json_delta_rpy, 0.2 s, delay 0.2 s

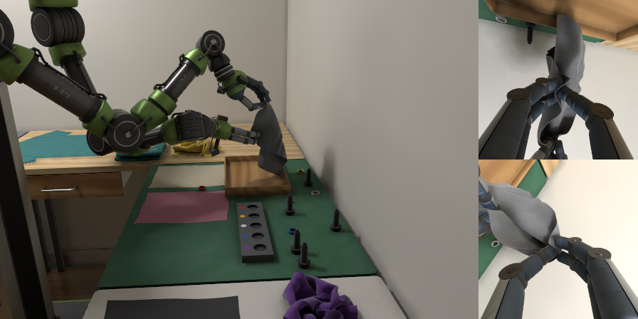R 719 86 266, 77 36 -53, 22 63 75, 0, tips 0 -9 145, 12 3 147, -12 4 146. L 686 78 154, 92 24 -32, -25 97 0, 0, tips 0 5 146, 12 -3 147, -12 -3 147. Base. Camera 590 -1149 509, 4 94 -33, 100 -5 -2

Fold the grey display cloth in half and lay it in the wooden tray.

{"right": {"position": {"x": 0.0, "y": -1.2, "z": -0.3}, "rotation": {"roll": 6.3, "pitch": 1.3, "yaw": -3.0}}, "left": {"position": {"x": -2.8, "y": 2.1, "z": 0.6}, "rotation": {"roll": 0.0, "pitch": 0.1, "yaw": -2.1}}}
